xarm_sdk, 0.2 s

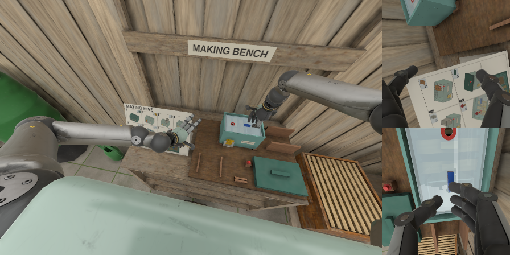R 654 -252 207, 9 6 -99, 100 3 9, 12, tips 0 -15 144, 23 13 146, 0 14 146, -23 15 146. L 488 104 226, 66 -32 -68, -60 31 -74, 98, tips 0 60 145, 23 -102 129, 0 -55 146, -23 -103 129. Base. Head 12 54. Camera 128 18 805, 57 12 -81, 20 -98 0
right.set_servo_cartesian([653.9, -252.0, 207.0, 174.6, -3.3, 92.3])
right.set_gripper_position(79)
right.move_thumb(0.0, -15.1, 144.4)
right.move_index(23.0, 12.6, 146.3)
right.move_middle(0.0, 14.3, 146.5)
right.move_ring(-23.0, 14.6, 146.1)
left.set_servo_cartesian([487.6, 103.6, 225.9, -132.6, 1.0, -116.6])
left.set_gripper_position(658)
left.move_thumb(0.0, 60.0, 145.1)
left.move_index(23.0, -102.0, 129.5)
left.move_middle(0.0, -55.3, 146.1)
left.move_ring(-23.0, -102.6, 129.1)
base.move(0.0, 0.0, 0.0)
head.move(11.6, 54.2)

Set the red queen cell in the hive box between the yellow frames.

right.set_servo_cartesian([633.1, -281.0, 215.3, 167.2, -7.7, 92.9])
right.set_gripper_position(188)
right.move_thumb(0.0, -25.3, 144.9)
right.move_index(23.0, 23.2, 146.8)
right.move_middle(0.0, 23.4, 146.4)
right.move_ring(-23.0, 23.6, 146.6)
left.set_servo_cartesian([480.7, 50.3, 224.7, -133.0, -8.7, -108.2])
left.set_gripper_position(555)
left.move_thumb(0.0, 53.6, 145.1)
left.move_index(23.0, -102.3, 129.2)
left.move_middle(0.0, -43.8, 147.2)
left.move_ring(-23.0, -102.5, 129.2)
base.move(-0.1, 0.0, 0.0)
